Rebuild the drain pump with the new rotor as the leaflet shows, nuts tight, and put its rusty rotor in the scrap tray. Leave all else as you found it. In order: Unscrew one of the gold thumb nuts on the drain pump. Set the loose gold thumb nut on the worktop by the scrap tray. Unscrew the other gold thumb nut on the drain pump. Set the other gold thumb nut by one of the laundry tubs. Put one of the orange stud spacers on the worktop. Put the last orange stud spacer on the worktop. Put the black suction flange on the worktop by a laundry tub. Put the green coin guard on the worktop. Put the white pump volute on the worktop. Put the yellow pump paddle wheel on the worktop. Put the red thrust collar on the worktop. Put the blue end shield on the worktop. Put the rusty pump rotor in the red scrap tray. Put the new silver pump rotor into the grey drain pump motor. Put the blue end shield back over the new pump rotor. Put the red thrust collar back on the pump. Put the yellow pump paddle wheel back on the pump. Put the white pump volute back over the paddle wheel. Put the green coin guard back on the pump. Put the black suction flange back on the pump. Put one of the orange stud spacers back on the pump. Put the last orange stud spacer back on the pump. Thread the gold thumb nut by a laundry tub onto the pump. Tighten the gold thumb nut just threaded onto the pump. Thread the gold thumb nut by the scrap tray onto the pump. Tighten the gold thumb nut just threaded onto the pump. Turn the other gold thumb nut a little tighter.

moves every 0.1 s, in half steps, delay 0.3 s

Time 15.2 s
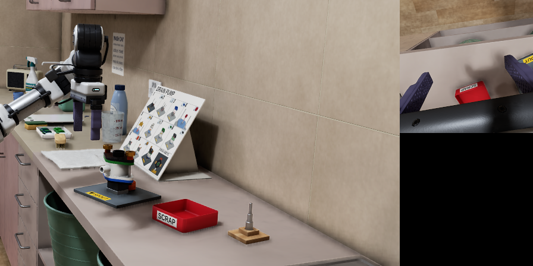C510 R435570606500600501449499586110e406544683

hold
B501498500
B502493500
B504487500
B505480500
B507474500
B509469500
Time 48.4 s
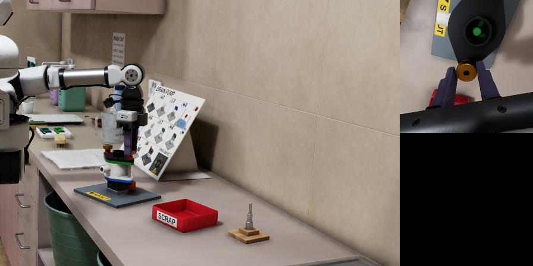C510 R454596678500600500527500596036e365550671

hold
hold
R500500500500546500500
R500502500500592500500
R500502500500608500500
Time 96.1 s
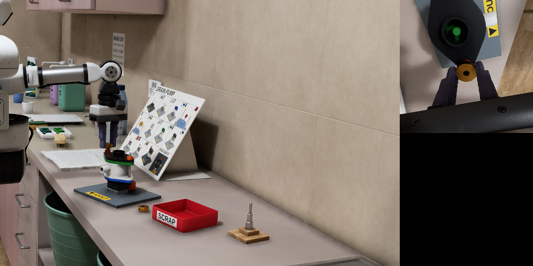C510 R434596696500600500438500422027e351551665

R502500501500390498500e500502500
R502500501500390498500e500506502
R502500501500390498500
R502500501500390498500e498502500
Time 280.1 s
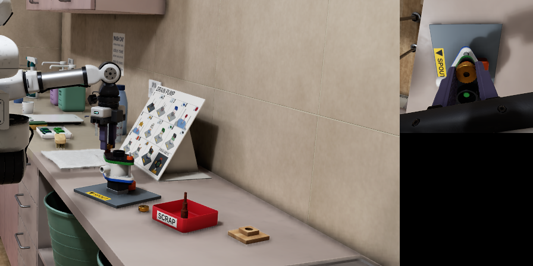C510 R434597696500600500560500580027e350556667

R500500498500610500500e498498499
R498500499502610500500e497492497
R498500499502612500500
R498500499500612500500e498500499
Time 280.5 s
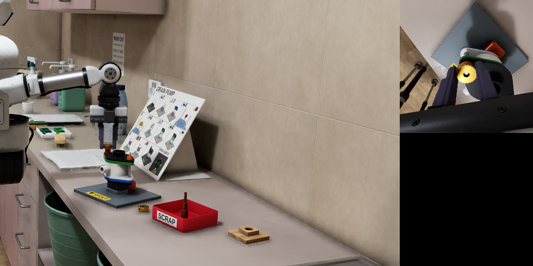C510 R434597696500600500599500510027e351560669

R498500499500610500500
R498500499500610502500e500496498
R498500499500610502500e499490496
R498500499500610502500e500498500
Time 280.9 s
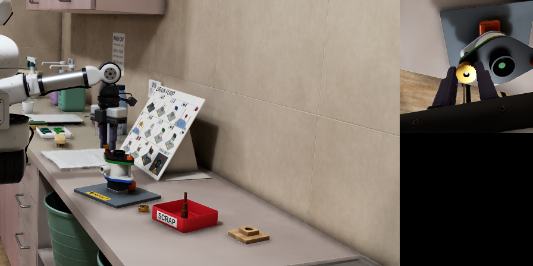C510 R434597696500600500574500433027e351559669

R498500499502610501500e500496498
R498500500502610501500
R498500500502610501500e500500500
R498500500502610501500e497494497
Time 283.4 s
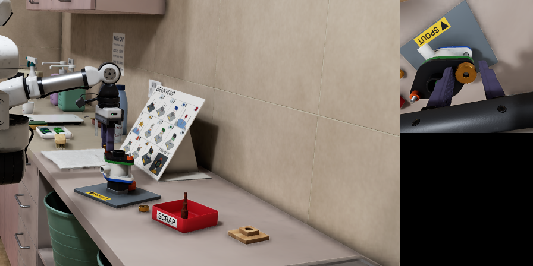C510 R433597696500600500454500589038e351562669

R500496500
R500492500500494500500
R500492500500458500500
R500494500500418500500
R500496500500400500500
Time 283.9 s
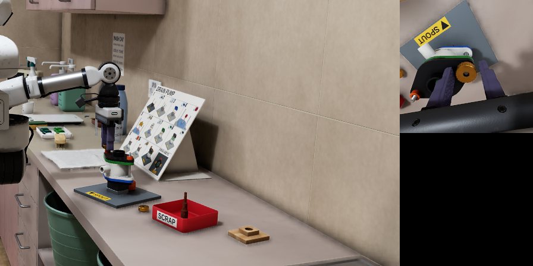C510 R434597696500600500453500588038e351562669

R500498500500398500500
R500498500498398499500e498462484
R500498500498398499500
R500496500500398500500e501490496
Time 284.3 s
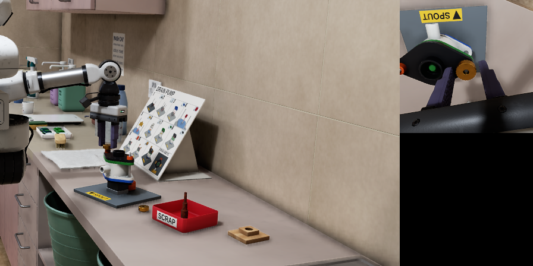C510 R434596696500600501412500547038e351557668

R500498500500398500500
R500498500500398498500e500500500
R500496500500398498500e498502500
R500498500498398499500e501506504
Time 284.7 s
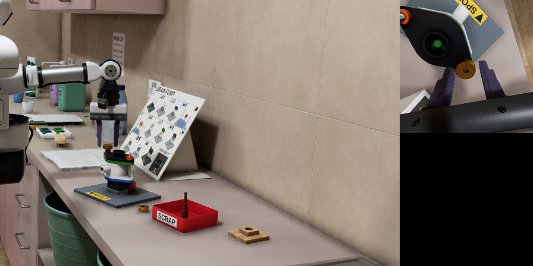C510 R434595696500600500404500472038e351551665

R500498500498398500500e500502502
R500498500500398500500e500496498
R500498500500398500500e500502500
R500498500500396500500
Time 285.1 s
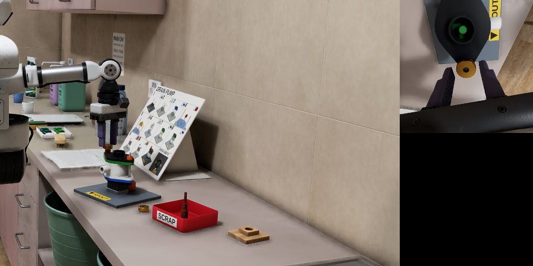C510 R434595696500600500450500413038e350551665

R500494500500404500500e500502502
R500480498500440500500
R501470498500478498500
R509470487500490500500e510490500
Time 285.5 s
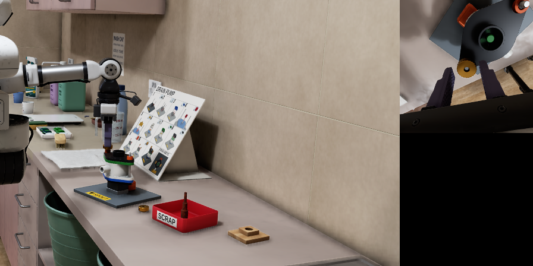C510 R434594696500600500524500403038e351550665

R518478475500484500505e514500507
R530494462500476500500e516498506
R538510453498468500500e519506512
R540518447498466500500e525514516
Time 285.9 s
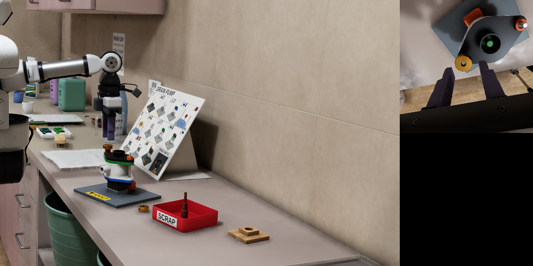C510 R435589694500600500545500411038e352549665

R542518446500466500500e524506513
R542516446500464500500
R540516447500464498500
R540518447500464498500e528490505
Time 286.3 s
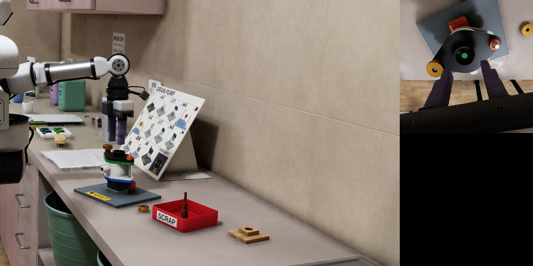C510 R443591684500600500564500423043e356550668

R540518447498464500500e537508515
R542520446498466500500e541508515
R542526446500466500500e541514516
R540536447500464500500e544522520
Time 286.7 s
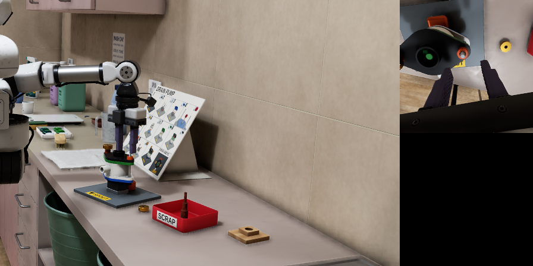C510 R452594672500600500583500444043e362548669

R541550449500466498500e543518516
R536568454500468498500e538512511
R529582460500474500500e536516512
R520588472500482500500
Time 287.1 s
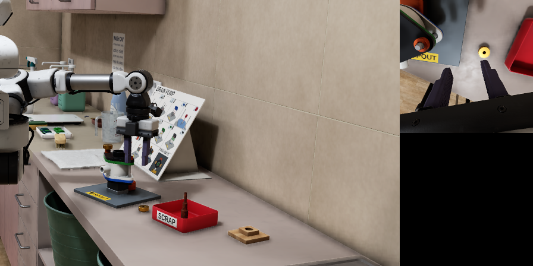C510 R461601661500600500594500467043e371551672

R513582484498490500500
R507562494500494498500
R501538498500498498500
R500518498
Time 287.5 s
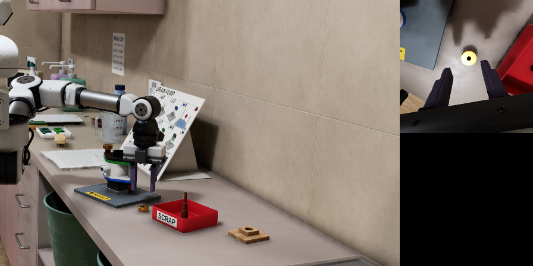C510 R467619653500600500599501483043e379555675

hold
hold
hold
R500510502
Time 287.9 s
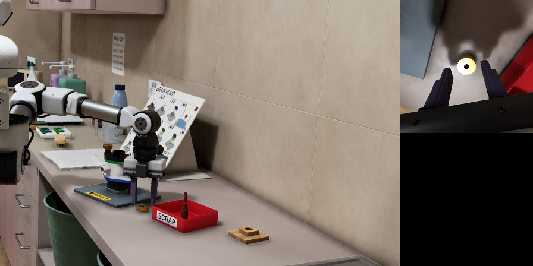C510 R467626652500600500599500485043e381559676

R500522502
R500524500
R500520500500500500460
R500512500500500500460
R500506500500500500460
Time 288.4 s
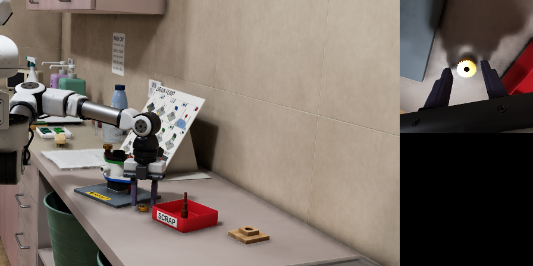C510 R467628653500600500599500485043e381560677

hold
R500500500500500500469
hold
hold
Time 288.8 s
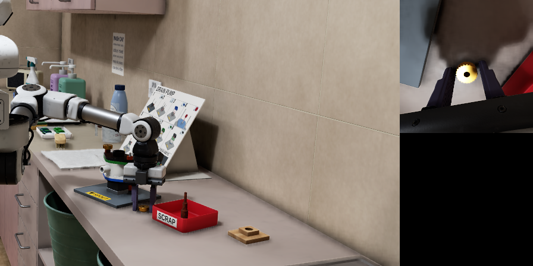C510 R467631653500600500599500485031e381561677

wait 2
R500494500
R500482500
R500458500
R500436502
R495416512
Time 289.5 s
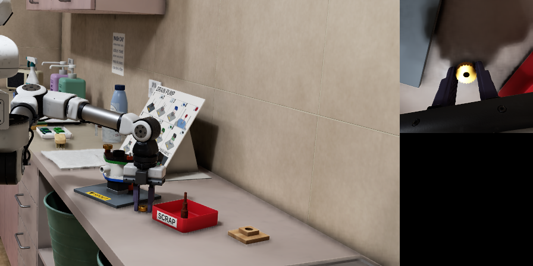C510 R467631653500600500599500485028e381561677

R485408524e476488494
R476412543e469514501
R469422557
R465426565
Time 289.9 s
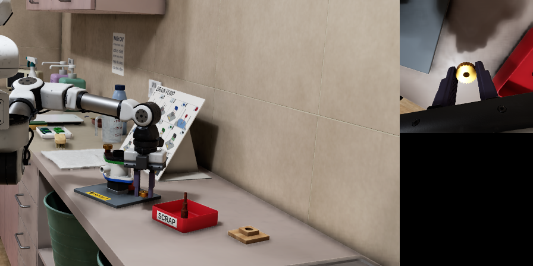C510 R467618654500600500599500485028e379555675

R465428565
R466434560
R470440553
R479456540
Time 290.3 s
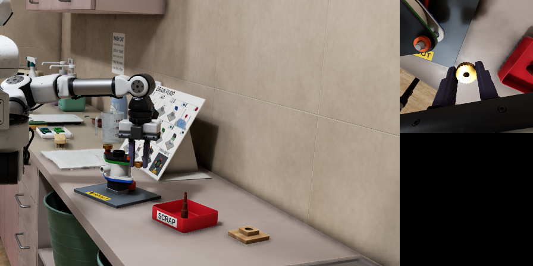C510 R460600665500600500599500485028e372555674

R488472526
R495486512
R497496503
hold
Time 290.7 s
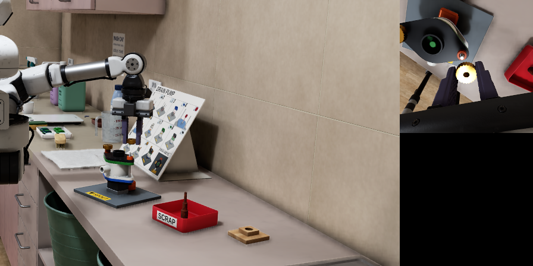C510 R454587676500600499599500485028e367551672

hold
R502514500
R500528502
R500536502
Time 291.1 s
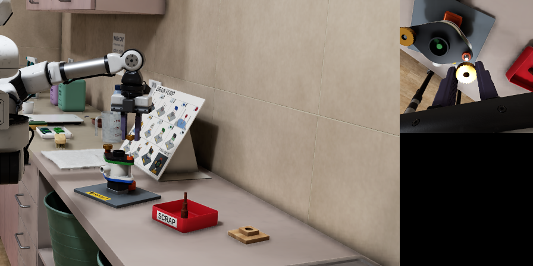C510 R453586678500600500599500485028e367551671

R500536500
R500528500
R500518500
R500514500
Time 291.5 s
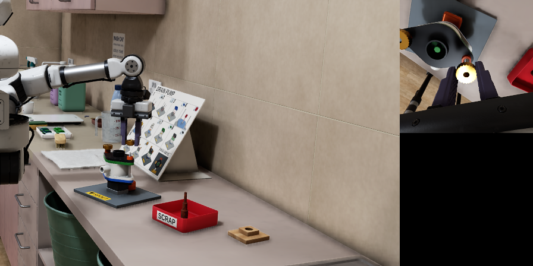C510 R453591678500600500599500485028e366553672

R500514500
hold
hold
hold
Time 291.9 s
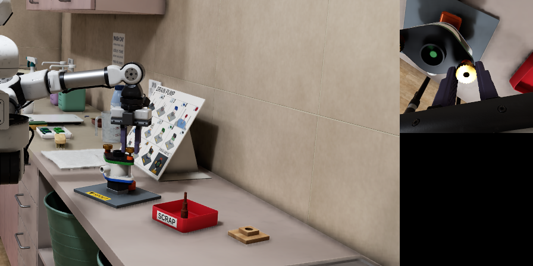C510 R453596678500600500599500485028e366555673

R499502502502544500500
R499502502502588500500
R499502502502606500500e501512504
R499502502502608500500
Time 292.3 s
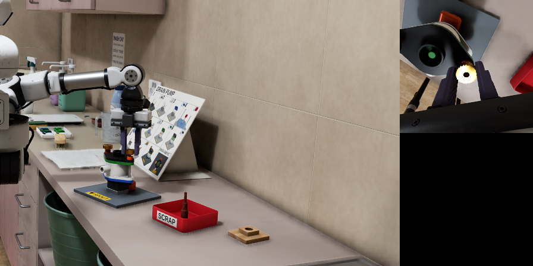C510 R453596678500600500598500481028e366555673

R499502502502606500500e498498499
R499502502500606500500e500498500
R499502502502608500500e500496498
R499502502502608500500e500498498
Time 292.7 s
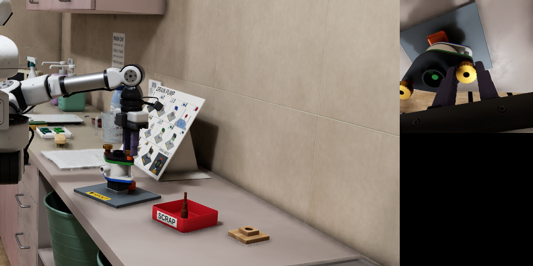C510 R453597678500600500557500418028e366559674

R499502502502606500500e502504501
R499502502502608500500e500498500
R499502502502608500500
R499502502502606500500e500496498
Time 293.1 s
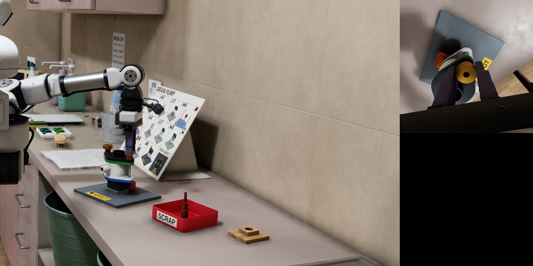C510 R453597678500600499481500402028e366558674

R499502502504606499500e495496497
R499502502504608499500e500496498
R499502502502608500500e496500499
R499502502502608500500e498504500
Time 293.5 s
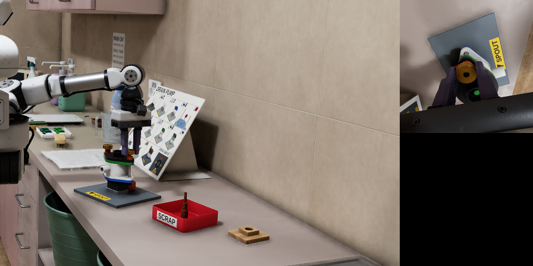C510 R453597678500600499417499445028e366559674

R499502502502606500500e498498499
R499502502502606500500
R499502502502608500500e496498499
R499502502502608500500e496498499
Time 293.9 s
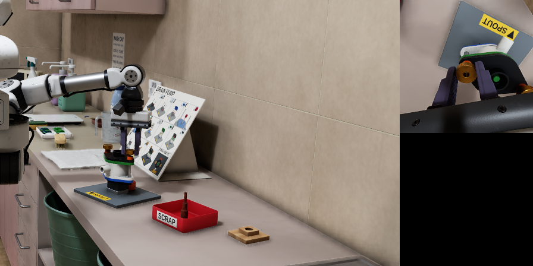C510 R453597678500600500402500521028e366559674

R499502502502606500500
R499502502502600500510
R499502502502564500509
hold
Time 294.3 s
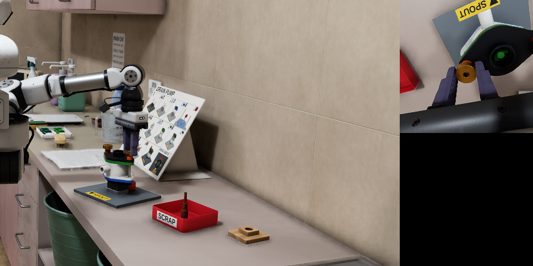C510 R453597678500600500447500585028e366559674

R499502502500504500500
hold
hold
hold
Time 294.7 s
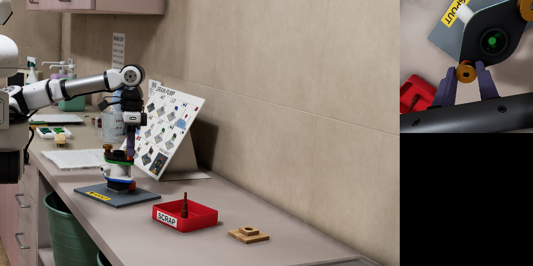C510 R453597678500600500482500598036e367563676

hold
hold
R500500500500454500500
R500500500500408500500e493464487
R500500500500392500500
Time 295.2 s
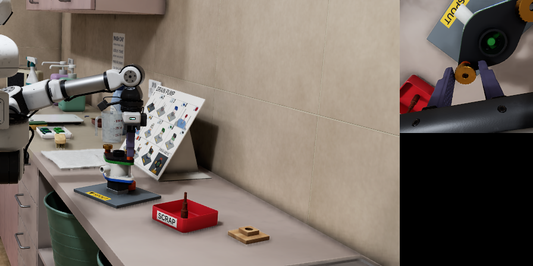C510 R453597678500600500482500598037e367564676

R500500500500390500500
R500500500498390499500
R500498500498390499500
R500498500500390500500e497474488
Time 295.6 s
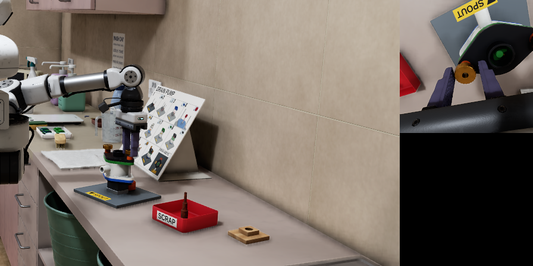C510 R453597678500600500434500575037e366558674

R500500500500390500500e498484492
R500500500498392499500e500498498
R500500500498392499500e500500500
R500500500500390500500e500502502
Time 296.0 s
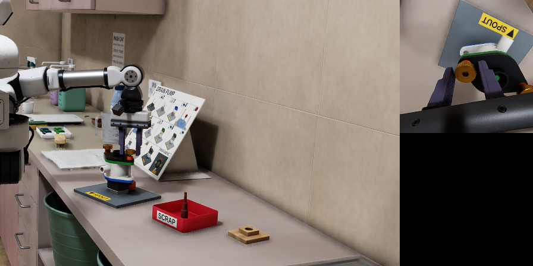C510 R453597678500600500400500503037e365551671

R500500500500390500500e500498500
R500500500500390500500e500502500
R500500500498390500500e500500500
R500500500498390499500e500502500
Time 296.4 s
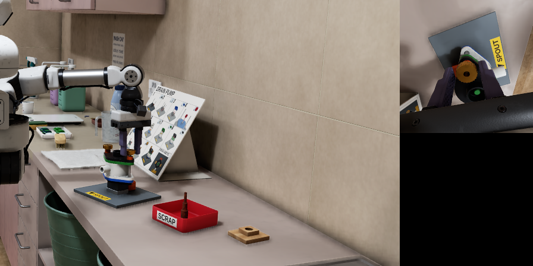C510 R453597678500600500430500429037e365550670

R500498500500390500500e498498499
R500498500500390500500e500500500
R500500500500390500500e500498500
R500500500500392500500e500500500
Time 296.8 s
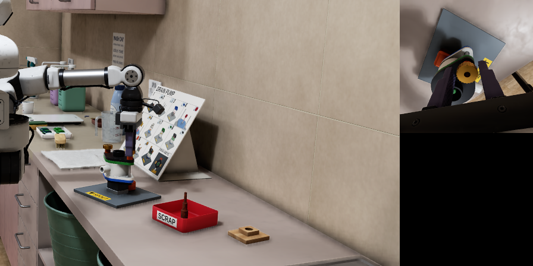C510 R453597678500600500505500400037e365550670

R500500500500392500500e500496498
R500500500500390498500e500502500
R500500500498390499500e498500500
R500500500498390500500e501508504
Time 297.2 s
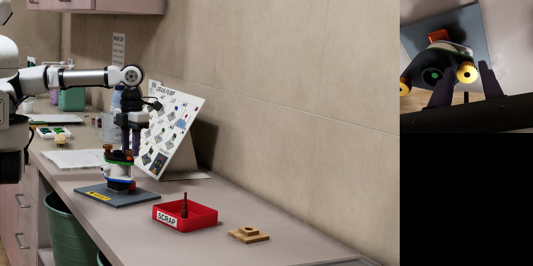C510 R453597678500600500577500436037e365550670

R500500500500390500500e502498500
R500500500500390500500e500504502
R500498500498390500500e500494498
R500500500498390500500
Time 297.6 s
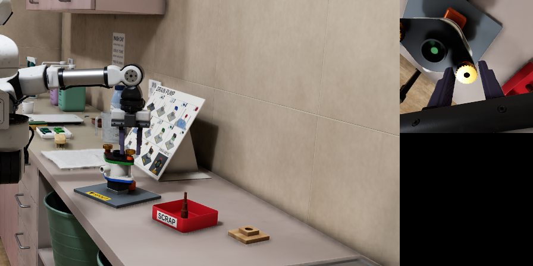C510 R453596678500600500599500513037e365550671

R500500500500398500463e499490494
R500498500500430500500e499510504
R500500500500466500500
R500500500500488500500
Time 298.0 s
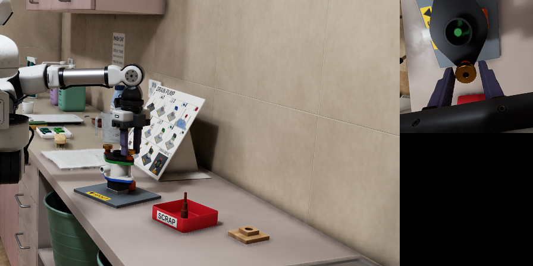C510 R453597678500600500558500581037e365548669

hold
hold
hold
hold
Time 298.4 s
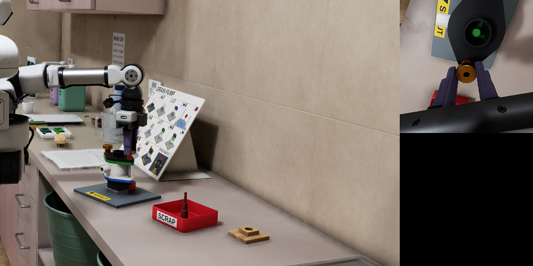C510 R453596678500600500527500596027e365548670

R500500502500546500500
R500500502500592500500
R500500502502610500500
R500500502502610500500e507544519
R500500500500610500500
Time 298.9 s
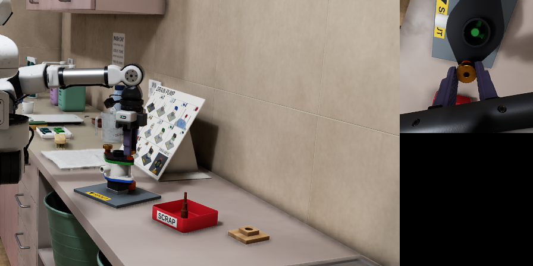C510 R453596678500600500540500592026e365550670

R500500500500610500500e503514505
R500500500500610500500e500502500
R500500500502610500500e497492497
R500500500502610500500
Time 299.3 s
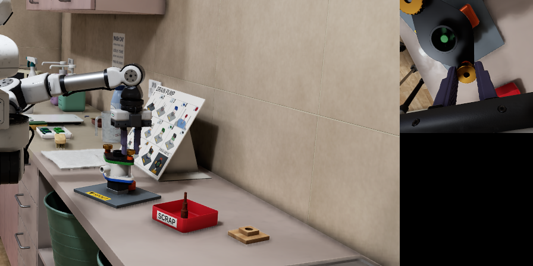C510 R453596678500600500594500534026e366559674

R498500500500610500500e496500499
R498500500500610500500e500496498
R498500500502610500500e498504500
R498500500502610500500e496500499
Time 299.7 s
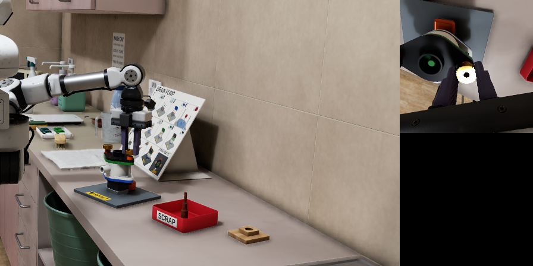C510 R454596678500600500589500453026e366559674

R496500501502610500500e498498499
R496500501502610501500e497492497
R497500503502610501500
R497500503502610500500e498498499
